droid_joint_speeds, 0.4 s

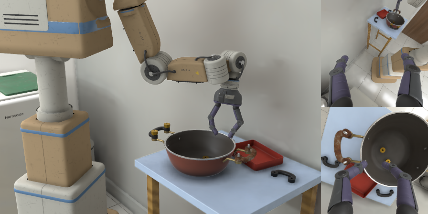R joints 9 12 92 89 -56 -114 -119, 71 -599 936, -18 5 -98, 15 99 2, 34, tips 0 -26 146, 0 25 147. L joints 55 37 -44 101 -81 10 152, 360 97 1158, -9 -74 -66, -98 -5 19, 126, tips 0 75 146, 0 -74 147. Torso joints 701. Base. Camera -1151 -808 1459, 89 31 -33, 33 -94 -1

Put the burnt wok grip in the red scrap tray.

[-0.42, 0.81, -0.39, -1.14, 0.33, 0.39, 0.29, 0.73, 0.000, 0.000, 0.000, 0.000, 0.000, 0.000, 0.00, 0.00, 0.00, -0.01, 0.00, 0.00, -0.01, 0.00, 0.000, 0.000, 0.000, 0.000, 0.000, 0.000, 0.000, 0.000, 0.000, 0.000]
